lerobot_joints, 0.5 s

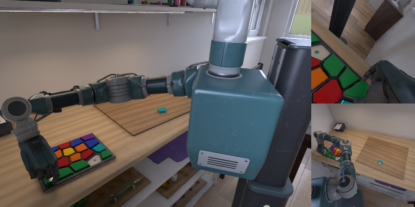R joints 78 2 -80 59 104 -97 -98, 516 113 30, 12 -6 -99, -90 41 -13, 27, tips 15 17 124, 15 74 125, 7 45 62, -10 42 56, -22 42 51. Torso joints 601. Base. Camera 87 480 503, 23 -88 -42, -96 -27 2
{"j1.pos": 78.1, "j2.pos": 2.0, "j3.pos": -80.2, "j4.pos": 58.7, "j5.pos": 104.2, "j6.pos": -96.5, "j7.pos": -97.9, "grip.pos": 28, "thumb_x.pos": 14.7, "thumb_y.pos": 17.0, "thumb_z.pos": 124.5, "index_x.pos": 14.6, "index_y.pos": 73.6, "index_z.pos": 125.4, "middle_x.pos": 6.7, "middle_y.pos": 44.9, "middle_z.pos": 62.4, "ring_x.pos": -10.1, "ring_y.pos": 42.5, "ring_z.pos": 56.3, "little_x.pos": -22.0, "little_y.pos": 41.6, "little_z.pos": 51.1, "t1.pos": 601.0, "forward.pos": 0.0, "left.pos": 0.0, "turn_left.pos": 0.0}

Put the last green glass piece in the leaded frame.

{"j1.pos": 78.2, "j2.pos": 2.1, "j3.pos": -80.0, "j4.pos": 59.0, "j5.pos": 104.3, "j6.pos": -96.7, "j7.pos": -97.6, "grip.pos": 37, "thumb_x.pos": 14.7, "thumb_y.pos": 12.1, "thumb_z.pos": 124.4, "index_x.pos": 14.7, "index_y.pos": 81.3, "index_z.pos": 125.2, "middle_x.pos": 6.7, "middle_y.pos": 43.9, "middle_z.pos": 67.4, "ring_x.pos": -10.0, "ring_y.pos": 40.5, "ring_z.pos": 58.3, "little_x.pos": -21.2, "little_y.pos": 39.7, "little_z.pos": 53.1, "t1.pos": 601.0, "forward.pos": 0.0, "left.pos": 0.0, "turn_left.pos": 0.0}
